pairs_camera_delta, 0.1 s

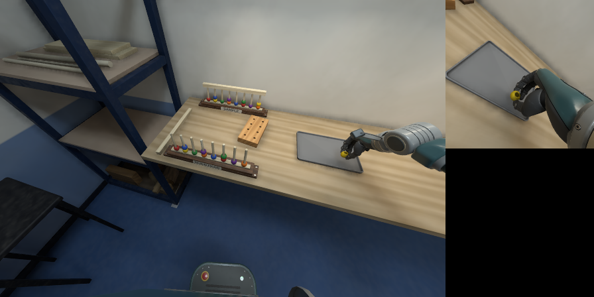R 500 23 597, 2 65 76, 29 -73 62, 9, tips 14 33 123, 25 63 126, 6 52 123, -10 41 62, -21 39 55. Base. Camera 1424, 0 -65 -76

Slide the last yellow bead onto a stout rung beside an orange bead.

position x=-49 y=-17 z=-24 rotation rx=-0.2 ry=-0.1 rz=+0.1 grip=-9 thumb thumb_x=+3 thumb_y=+11 thumb_z=-3 index index_x=-2 index_y=-13 index_z=-4 middle middle_x=+0 middle_y=+0 middle_z=-1 ring ring_x=+0 ring_y=+0 ring_z=-3 little little_x=+0 little_y=+0 little_z=-2 | base forward=+0 left=+0 turn_left=+0.0
